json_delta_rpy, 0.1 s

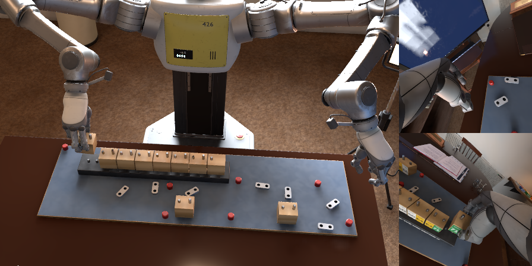R 562 -289 132, 1 0 -100, 100 0 1, 37, tips 14 23 134, 26 76 136, 7 77 135, -11 47 60. L 640 501 136, 0 0 -100, -77 -64 0, 14, tips 16 -29 122, 18 -72 124, 7 -47 80, -11 -43 72. Base. Camera 1442 102 1116, -69 -5 -72, -7 100 1

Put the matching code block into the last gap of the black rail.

{"right": {"position": {"x": -0.4, "y": -0.2, "z": -10.1}, "grip": 0.22}}
